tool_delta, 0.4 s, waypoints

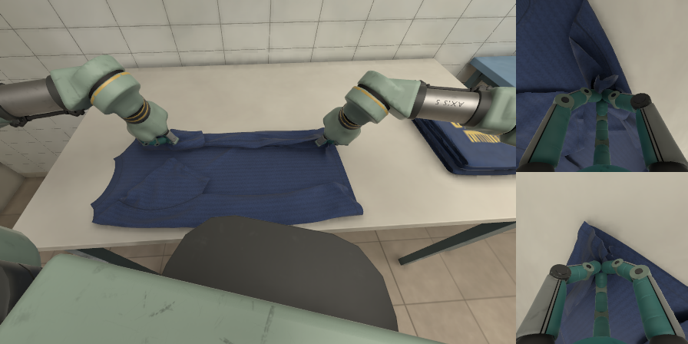R 205 442 434, -2 90 44, 5 44 -90, 3, tips 0 -11 144, 8 3 143, -8 3 143. L -258 417 412, -2 92 39, -6 -39 92, 2, tips 0 9 144, 7 -5 143, -8 -5 143. Base. Head 11 54. Camera 490, 0 82 58, 100 0 0

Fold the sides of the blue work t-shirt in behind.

R500517496500500500505t500516490i479489485m522489484 L501471504500500500510t500483489i479513484m521512484 B500500500
